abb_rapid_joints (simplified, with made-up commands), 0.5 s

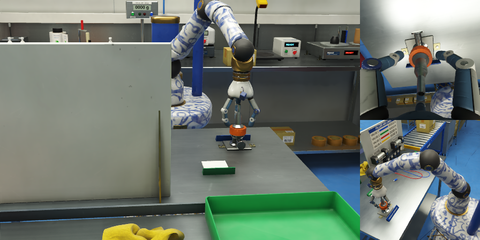R joints -48 35 -33 89 21 63 139, 518 214 948, 0 0 -100, -63 -77 -1, 75, tips 0 -46 146, 39 23 146, -38 24 146. Torso joints 497. Base. Camera 1826 -144 1400, -94 11 -32, 11 99 1
MoveAbsJ [-47.8,34.7,-33.1,88.6,20.7,62.6,139.3], v10, fine, tool0;
g_MoveTo 74.5;
Set_thumb [0.0,-45.8,146.0];
Set_index [39.2,22.6,146.5];
Set_middle [-37.6,24.3,146.3];
Set_torso [497.0];
Set_base [0.0,0.0,0.0];

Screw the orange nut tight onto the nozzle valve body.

MoveAbsJ [-50.1,26.6,-35.5,84.1,16.4,70.5,141.9], v200, fine, tool0;
g_MoveTo 89.9;
Set_thumb [0.0,-52.9,146.3];
Set_index [46.4,26.6,146.2];
Set_middle [-45.4,26.9,146.2];
Set_base [0.0,-0.2,0.0];
